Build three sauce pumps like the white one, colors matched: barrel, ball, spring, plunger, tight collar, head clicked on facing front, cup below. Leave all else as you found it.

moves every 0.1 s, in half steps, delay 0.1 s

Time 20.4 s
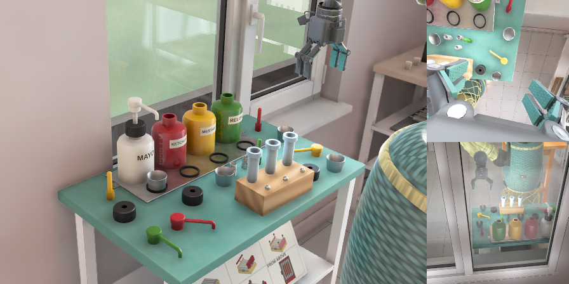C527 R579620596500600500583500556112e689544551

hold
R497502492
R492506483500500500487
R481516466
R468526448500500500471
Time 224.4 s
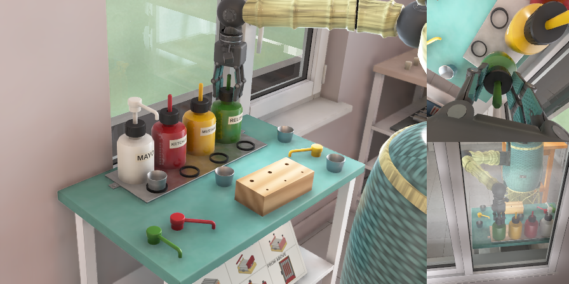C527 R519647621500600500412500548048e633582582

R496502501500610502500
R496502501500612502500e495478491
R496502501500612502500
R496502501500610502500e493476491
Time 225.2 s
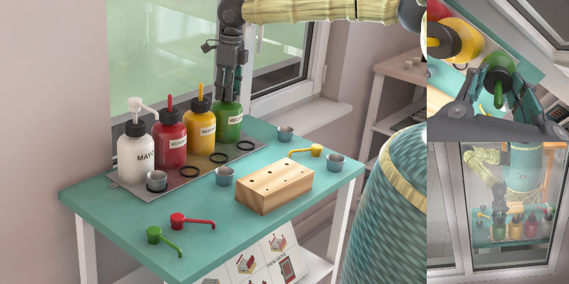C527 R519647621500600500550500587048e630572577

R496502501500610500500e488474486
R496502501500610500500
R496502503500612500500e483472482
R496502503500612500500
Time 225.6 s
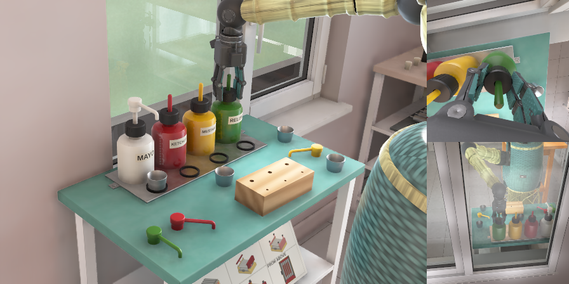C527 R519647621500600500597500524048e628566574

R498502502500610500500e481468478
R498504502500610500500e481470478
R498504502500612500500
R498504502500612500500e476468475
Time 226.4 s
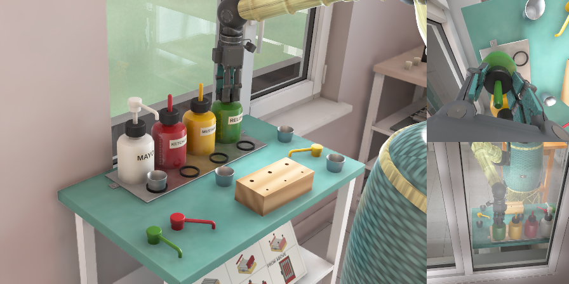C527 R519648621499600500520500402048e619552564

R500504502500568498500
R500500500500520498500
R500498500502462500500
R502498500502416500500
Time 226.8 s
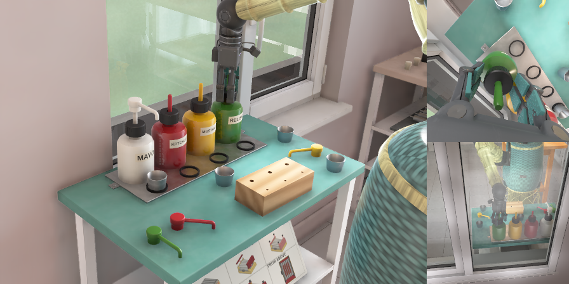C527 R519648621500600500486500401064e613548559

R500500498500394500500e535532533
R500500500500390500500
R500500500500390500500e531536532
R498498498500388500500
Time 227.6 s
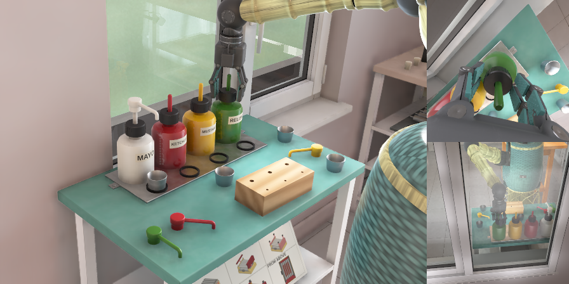C527 R519648621500600500599500488064e625560570

R500500498500390500500e517532520
R500500500500390500500e515536520
R500500500500390500500
R500500498502396500478e512528516
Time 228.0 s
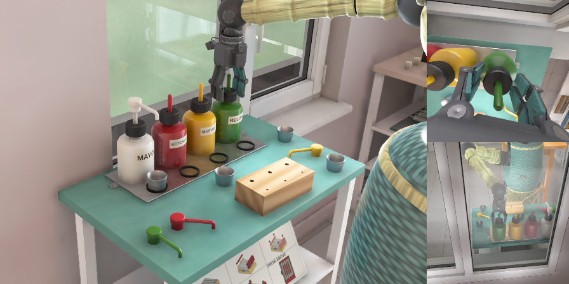C527 R519648621500600500576500565064e629567575

R500498498502432500500
R500500498500478500500
R498500500500532500500
R498500500500578500500e490480489
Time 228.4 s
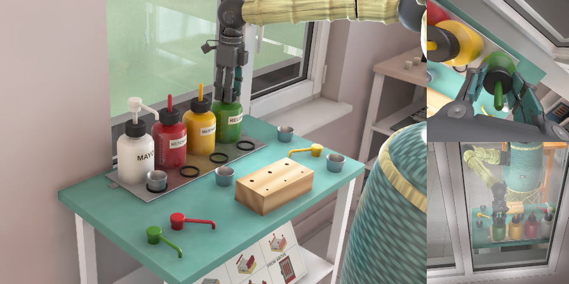C527 R519648621500600500548500588048e630571577

R498500500500602500493
R500500500498610500504e486472484
R500500500498612500500
R500500500500612500500e485470480
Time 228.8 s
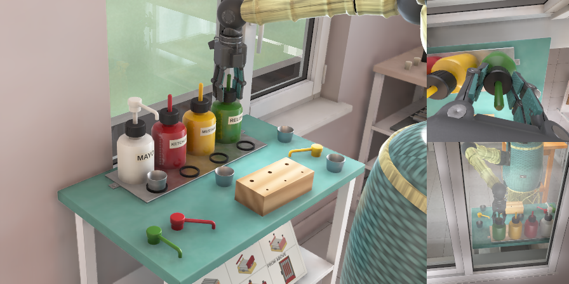C527 R519648621500600500595500532048e628566574

R500502500500612500500
R500502500500612500500e483470478
R500502500500610500500
R500502500500610500500e478466473
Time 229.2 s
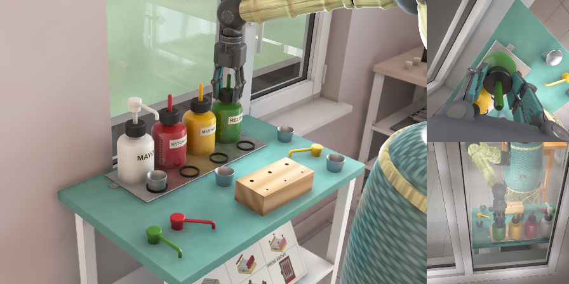C527 R519648621500600500588500452048e624559569

R500502500500612500500
R500500500500470500490e505508507
hold
R500498500
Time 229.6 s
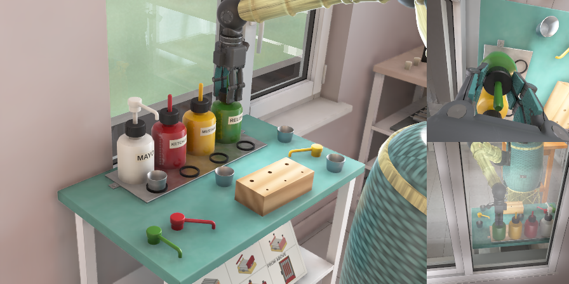C527 R519648621500600500568500427049e620554566

hold
hold
R500498500500500500500
R500498500500502500500
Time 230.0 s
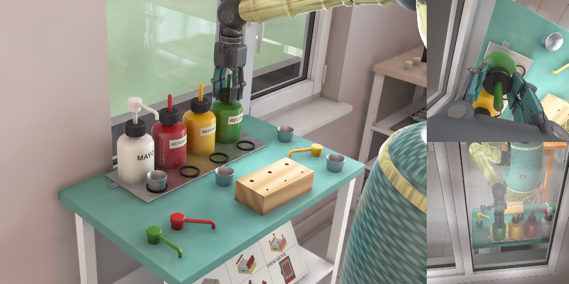C527 R519648621500600500579500438048e622556568

R500498500500514500500
R500498500500526500500
R500498500500534500500
R500498500502538500500e493490491
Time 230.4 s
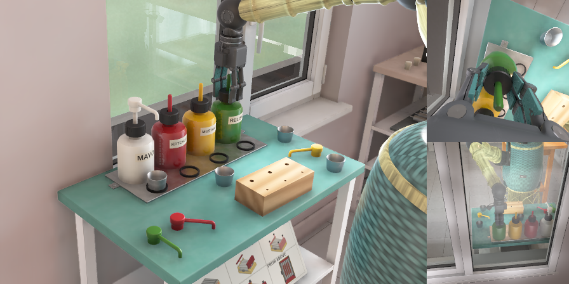C527 R519648621500600500571500430048e621556567

R498498498500542500500
R500498500500540500500
R500498500500528500500
hold
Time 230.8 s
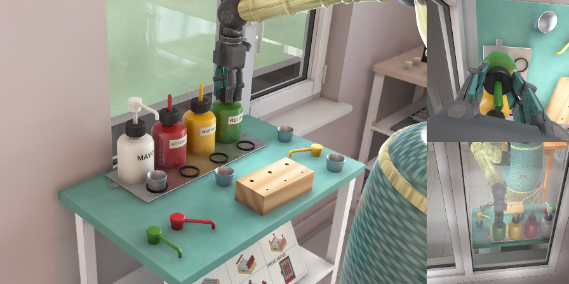C527 R519648621500600500553500415048e620554565

hold
R500498500500508500516
R500496500
R500486500
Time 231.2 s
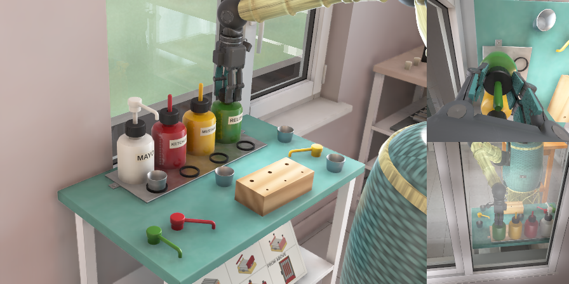C527 R519648621500600500551500414053e619553565

R500474500
R506466501
R518464501502502500500e522486495
R543462504500504500500e544480496
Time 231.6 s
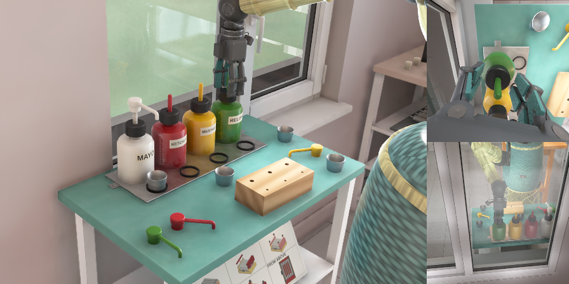C527 R520642621500600500549500413064e620551563

R566466507500504500497e562476495
R585488502500504500500e574480498
R595516499500506500497e581486499
R596536493500506498500e581492499
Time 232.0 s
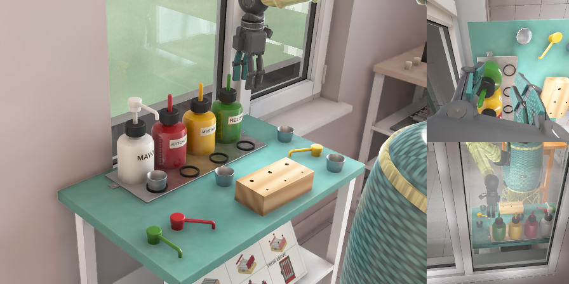C527 R535638622499600500546501411058e633546562

R593546487500506498496
R590550477500506498500
R587550470500506500500e574496494
R584550462500504500500e574498494
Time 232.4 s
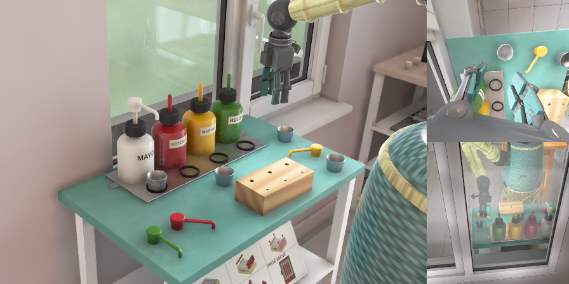C527 R555648619500600501542501409054e649545562

R583552458498506500500e569498490
R578552451498506498500e563496485
R573550443500506498497e558496484
R567544442500504498500e552494483
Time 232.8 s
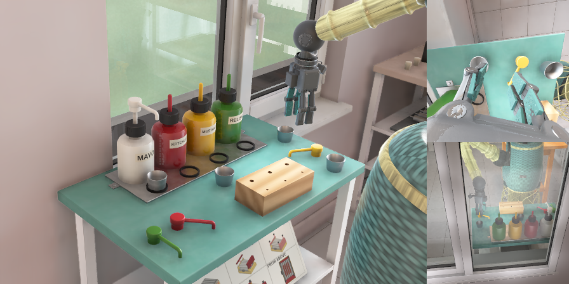C527 R573660609500600501538501408053e665544560

R557538446500504500500e542492484
R541530458e529494488
R524520472498502498500e515498494
R510508488e506500497
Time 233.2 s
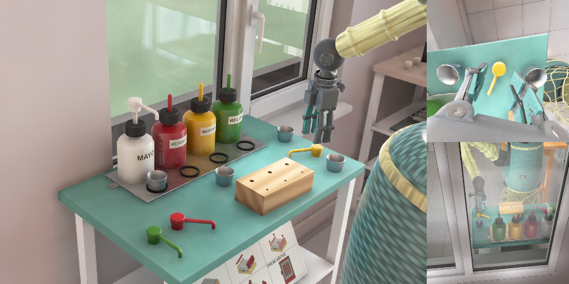C527 R584667599499600501536501407051e674543556

hold
hold
hold
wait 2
R503508506500498500496
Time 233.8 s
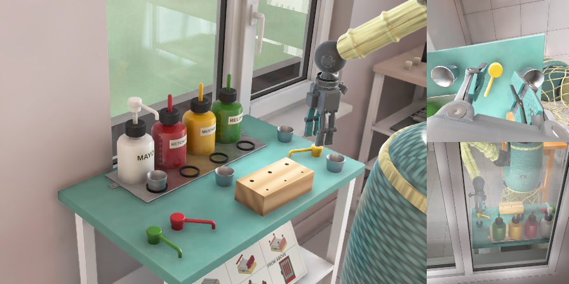C527 R584668599500600500535500406051e675543556

R504518514500494500500
R504536512e495520519
R501548506e489520522
R500540500500498500500e488516516
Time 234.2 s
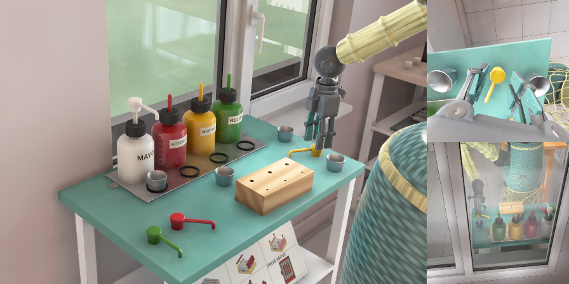C527 R585674601500600500538500407047e674545558

R500522500e493508509
R500510498
hold
hold
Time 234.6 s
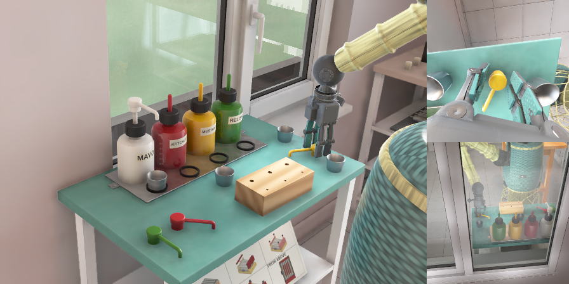C527 R585679601500600500539500408047e672547561

R500498500500500500475
hold
hold
hold
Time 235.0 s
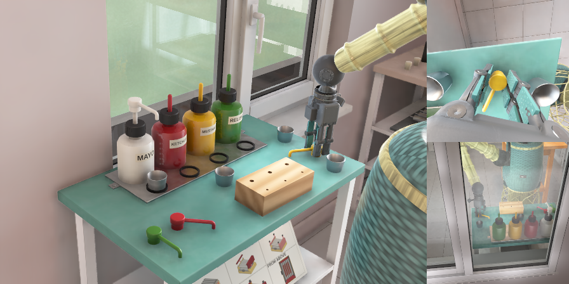C527 R585679601500600500539500408031e672548561

R498496498
R498486498
R496476499500498500500
R486472500500490500500
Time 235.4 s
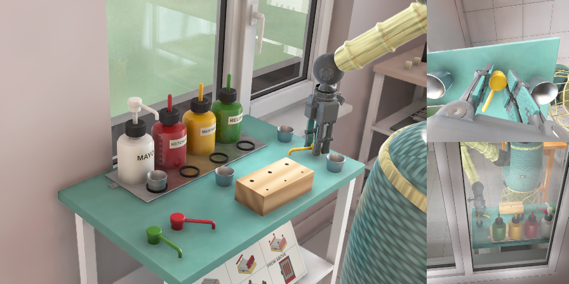C527 R585677601500600500539500408030e672547560

R470472500500480500500
R456468502500472500500e487504506
R448462501500466500500e483506508
R445458500500464500500e481504507
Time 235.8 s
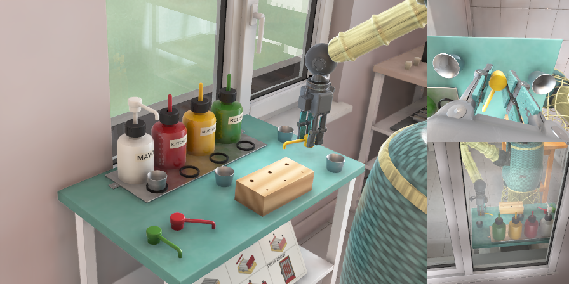C527 R578670601500600500553500415030e671546560

R443454500502462500500e477502507
R443456500500462500500
R444456502500462500500
R444458502500464500500
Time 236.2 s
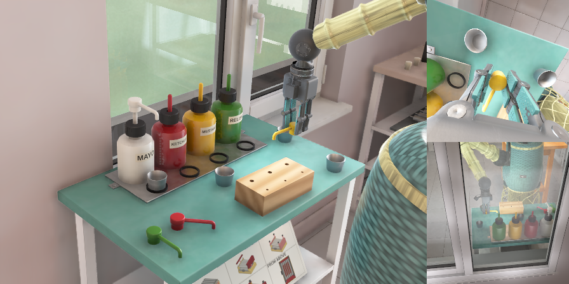C527 R566661601501600500575499434030e666547562

R443456500500464502500
R443456500500462502500e473506508
R444456502500462500500e471508510
R444458502500462500500e467506509
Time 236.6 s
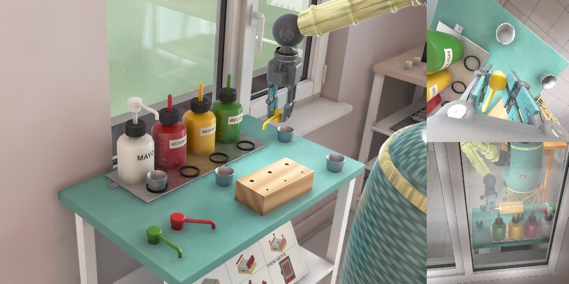C527 R554651601500600500590500457030e659547563

R443458500500464500500e465504507
R443458500500464500500e464504505
R443460500500462500500e462504505
R444462502500462500500e460506506
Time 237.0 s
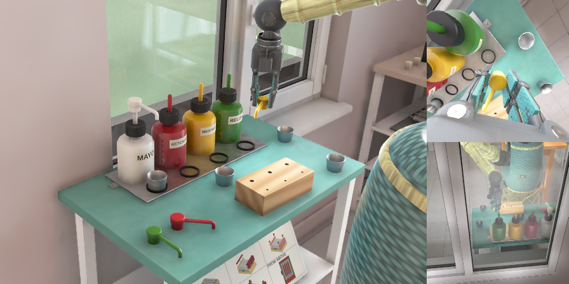C527 R542642601501600500599499483030e652548564

R444460502500464502500e460504504
R443462500500464502500e458506504
R443462500502462500500e458506504
R443464500502462500500
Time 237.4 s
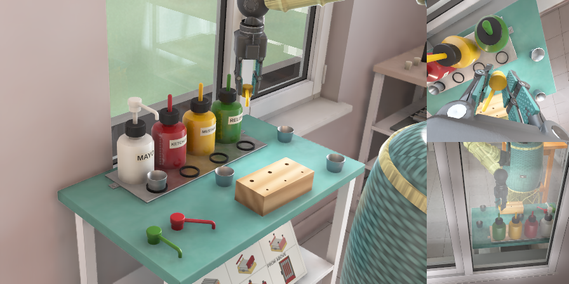C527 R530634601500600500599500511030e643549565

R444466502500462500500
R444468502500464500500
R443470500500464500500
R443472500500462500500e452514501
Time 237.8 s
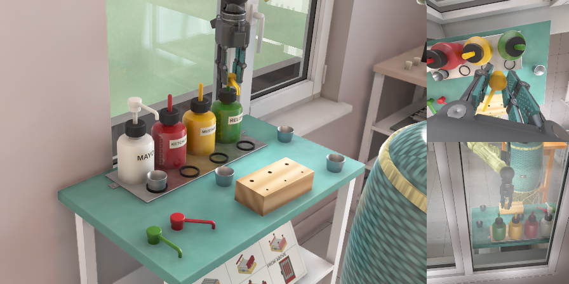C527 R518627602501600500592500538030e632551566

R443472500500462502500e452516503
R444476502500464500500e450518501
R444478502502464500500
R445486500502464500500
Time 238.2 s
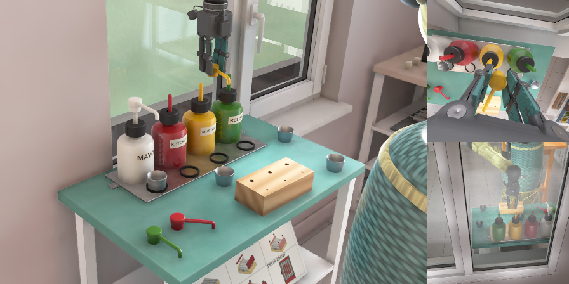C527 R505621602501600500578500562030e621554566

R451488499500468502500
R466492501500476502500
R478498501500484500500
hold
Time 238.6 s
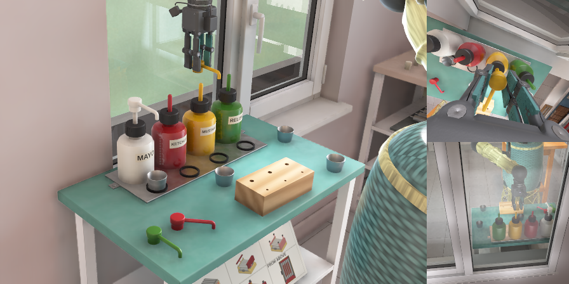C527 R497619602500600500563500578030e612557565

hold
R500498498
hold
hold
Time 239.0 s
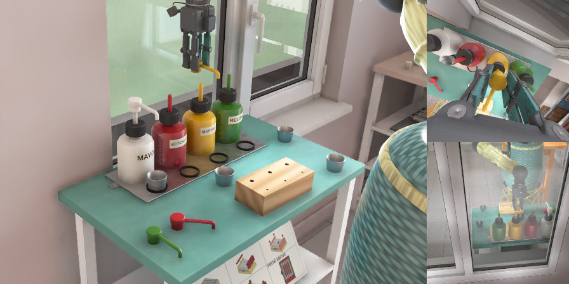C527 R496619602500600500562500579030e610557565

hold
R510506497
R517514494502498502500
R519526493e526506513
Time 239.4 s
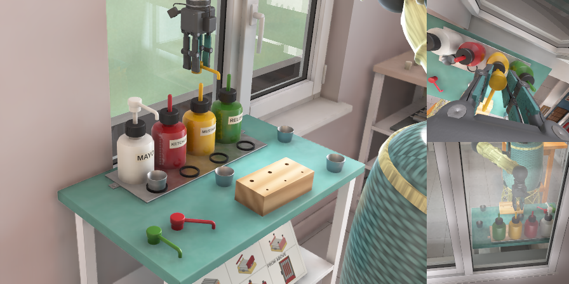C527 R497620602500600500562500579030e611557565

R515536494e520512513
R507536495e510512511
R502526498
R500518498
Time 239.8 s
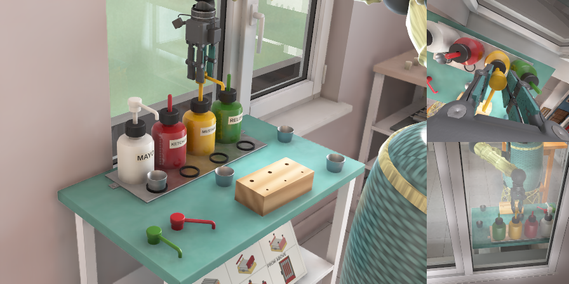C527 R499627600500600501561499579030e615558567

R500518500
R500520502
R500522502
R500522502
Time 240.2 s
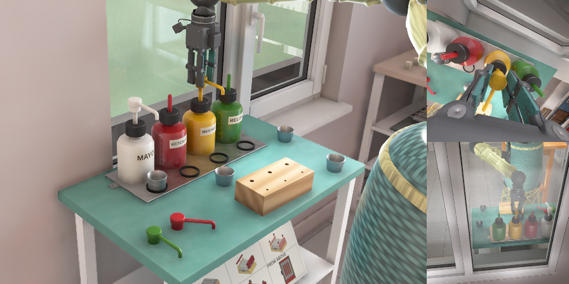C527 R499629601499600501561500579030e615559568

R498526502
R498526502
hold
hold
R500514502
